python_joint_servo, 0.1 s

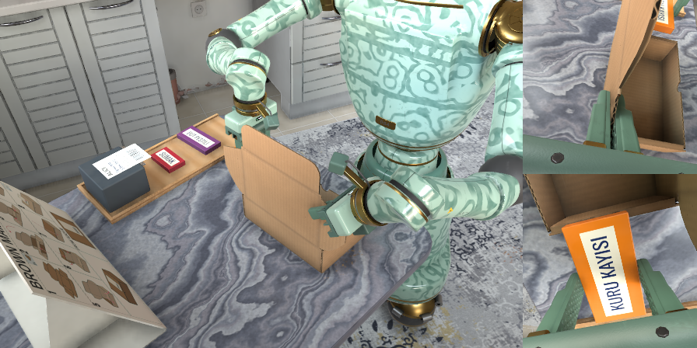R joints 81 26 -64 99 124 -138 30, 523 -117 109, -1 -1 -100, 100 -4 -1, 57. L joints 67 23 -23 73 126 -120 -20, 614 140 164, -2 -76 -65, -100 4 -1, 2. Torso joints 212. Base. Camera 1082 493 752, -52 -55 -65, -70 72 -5
right.servo_j([1.412, 0.453, -1.117, 1.721, 2.157, -2.410, 0.516])
right.gripper.move(0.057)
left.servo_j([1.169, 0.402, -0.409, 1.281, 2.205, -2.102, -0.358])
left.gripper.move(0.002)
torso.move(0.212)
base.move(0.000, 0.000, 0.000)

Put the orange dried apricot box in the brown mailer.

right.servo_j([1.430, 0.305, -1.140, 1.618, 2.111, -2.401, 0.548])
right.gripper.move(0.055)
left.servo_j([1.167, 0.401, -0.407, 1.278, 2.203, -2.101, -0.362])
left.gripper.move(0.000)
